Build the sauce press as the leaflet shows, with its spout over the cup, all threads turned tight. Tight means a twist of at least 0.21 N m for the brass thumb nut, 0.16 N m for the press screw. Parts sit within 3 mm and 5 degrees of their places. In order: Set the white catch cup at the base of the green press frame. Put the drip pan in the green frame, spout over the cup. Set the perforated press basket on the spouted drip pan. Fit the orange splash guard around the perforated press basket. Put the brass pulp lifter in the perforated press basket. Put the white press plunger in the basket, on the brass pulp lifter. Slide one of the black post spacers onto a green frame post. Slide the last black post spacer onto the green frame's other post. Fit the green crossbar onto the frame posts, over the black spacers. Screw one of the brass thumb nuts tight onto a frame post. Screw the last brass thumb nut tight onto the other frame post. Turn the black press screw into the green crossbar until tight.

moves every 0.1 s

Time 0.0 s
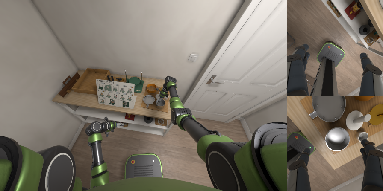C554 R548704385498599511559492580126t500425646i512574647m488574647e558636307 L443704309502599511585492552126t500575645i512426647m488426647e457655213 E497554

R500499499 L500500499
B503501501
B510502503
B521504505
B531507508
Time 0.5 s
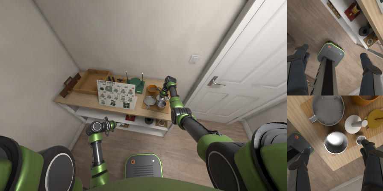C554 R547704387498599512559492580126t500425646i512574647m488574647e558635309 L443704311502599511585492552126t500575645i512426647m488426647e456656214 E497554

B539509510
B545510511
B550511513
B552512514
B552512514
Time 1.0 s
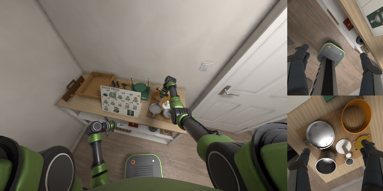C554 R548705385498599511559492580126t500425646i512574647m488574647e559635304 L443704309502599511585492552126t500575645i512426647m488426647e457656210 E497554

B550511513
B546510512
B541509510
B533507508
B524505506
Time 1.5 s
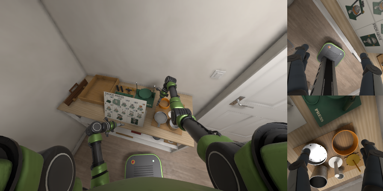C554 R548705384498599511559492580126t500425646i512574647m488574647e559636304 L444704308503599511585492552126t500575645i512426647m488426647e458655210 E497554

B513503504
L501498496
hold
hold
hold
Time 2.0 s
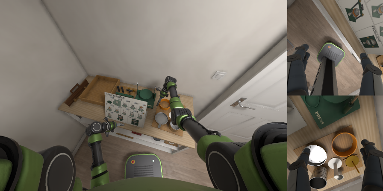C554 R548704386498599511559492580126t500425646i512574647m488574647e558636308 L443704310502599511585492552126t500575645i512426647m488426647e457655214 E497554

hold
hold
hold
hold
hold
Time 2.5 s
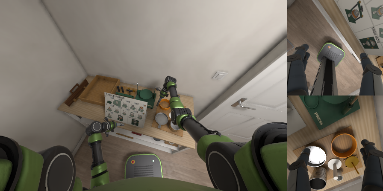C554 R548705385498599511559492580126t500425646i512574647m488574647e558635307 L443704309502599511585492552126t500575645i512426647m488426647e457655212 E497554

hold
hold
hold
hold
R509502494500507501500t500506500i500494500m500494500 L492491505504501502500
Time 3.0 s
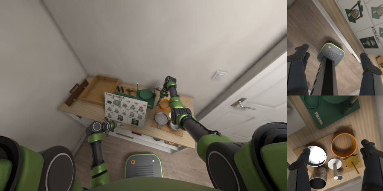C554 R548705385498599511559492580126t500425646i512574647m488574647e558635308 L443704309502599511585492552126t500575645i512426647m488426647e457656213 E497554

R519504488501514501500t500512500i500488500m500488500 L484482511508501505500
R528506482501520502500i500489500m500489500 L475470518512502508500
R533506480501522502500t500511499i500490499m500490499 L469463523516503510500
R535506478501523502500t500511500i500489500m500489500 L464459527518503512500
R536506477501524502500t500511500i500489500m500489500 L462458529519503512500
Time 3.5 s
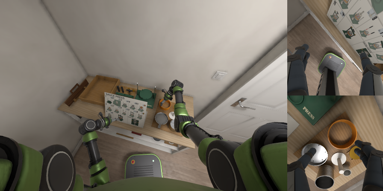C554 R560707379499599512579493560096t500443646i512556647m488556647e563643298 L432691319491595530588493548126t500575645i512426647m488426647e457656216 E497554

R536505475501524503500t500512500i500488500m500488500 L462458529519503513500
R537503474501524503500t500511500i500489500m500489500 L461458529519504513500
R537501472501524502500t500501500i500499500m500499500 L461459529519504513500
R538499471501524502500t500507500i500495500m500495500 L461459529519504513500
R539499471501524502500t500503500i500497500m500497500 L462461528519503512500
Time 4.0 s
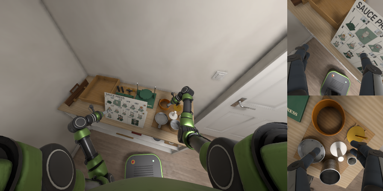C554 R575708368500599514595496530075t500454646i512546647m488546647e568651284 L416674332478581555591497541126t500575645i512426647m488426647e456658224 E497554

R539499471500524502500t500504500i500496500m500496500 L464463527518503511500
R540501470500524502500t500503500i500497500m500497500 L469469522515502509500
R540502470499524502500t500513498i500490499m500490499 L476476517511502507500
R541505469499524501500t500504500i500497500m500497500 L485485510507501505500
R540506470499524501500t500499500i500500499m500500499
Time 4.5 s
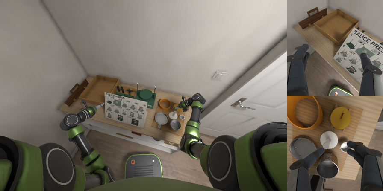C554 R592709356502599513600499496058t500463645i512538646m488538646e570655272 L405664340472568568592500538126t500575645i512426647m488426647e453659232 E497554

R535507473499521501500i500503500m500503500
R529507478499517501500t500496500
R518505485
R509502492500505500500
hold
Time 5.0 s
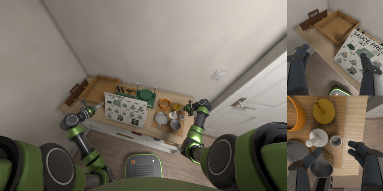C554 R601712350502599512598500478066t500458645i512541646m488541646e570656266 L405663340471567569592500539126t500575645i512426647m488426647e452659232 E497554

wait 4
R500499498 L500499498
hold
hold
hold
R500501499 L500502498
R500508499e500509500 L500508498e500509500
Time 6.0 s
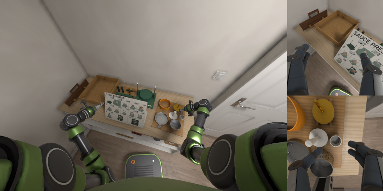C554 R601712349503599512597500478066t500458645i512541646m488541646e570656266 L405663340471567569592500539126t500575645i512426647m488426647e453659232 E497554

R500517499e500518500 L500517498e500518501
R499526499e500526500 L499526499e500526501
R499530499e500528500 L499531499e500528500
R499531499e500528500 L499532499e500528499
R500528499e500528500 L500528499e500528500
